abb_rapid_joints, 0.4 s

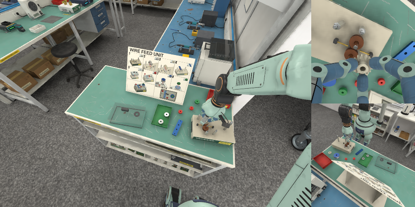R joints -11 18 116 -2 38 -79, 408 83 956, 0 1 -100, -3 100 1, 21, tips 0 -18 145, 17 9 146, -16 9 146. Torso joints 284. Base. Camera 41 232 1525, 55 18 -82, 31 -95 0
MoveAbsJ [-11.1,17.8,116.4,-1.9,38.4,-79.3], vmax, fine, tool0;
g_MoveTo 21.0;
Set_thumb [0.0,-17.7,145.2];
Set_index [17.2,8.9,145.6];
Set_middle [-16.4,8.5,145.5];
Set_torso [284.4];
Set_base [0.0,0.0,0.0];

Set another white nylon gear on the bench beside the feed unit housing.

MoveAbsJ [-19.8,17.6,126.0,-4.1,29.1,-54.7], vmax, fine, tool0;
g_MoveTo 6.1;
Set_thumb [0.0,-12.2,142.9];
Set_index [8.2,4.5,141.4];
Set_middle [-7.6,3.9,140.8];
